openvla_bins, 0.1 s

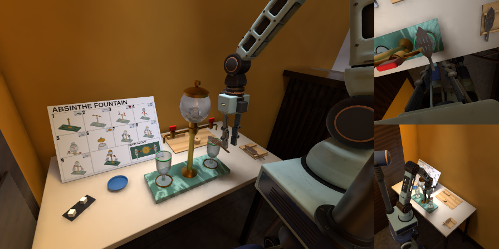R 165 64 656, 0 93 35, 86 -18 47, 34. Base. Camera 535, 6 -89 -46

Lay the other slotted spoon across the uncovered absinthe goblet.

140 126 135 128 128 129 77 128 128 128
